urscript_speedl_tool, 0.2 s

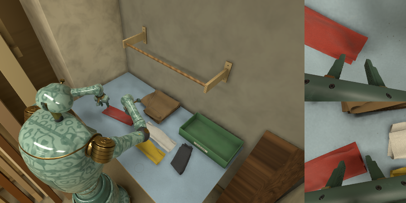R -180 1097 946, 8 99 14, 77 2 -63, 50. L -426 1097 1070, 6 99 15, -96 1 27, 48. Base. Camera 1158, -2 70 71, 100 2 0

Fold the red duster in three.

speedl(in_tool([-0.026, 0.008, 0.022, 0.00, 0.04, -0.63]), a=5) # right
rq_move(140) # right
speedl(in_tool([0.024, 0.008, 0.022, 0.01, -0.02, 0.60]), a=5) # left
rq_move(145) # left
set_base([0.000, 0.000, 0.00])
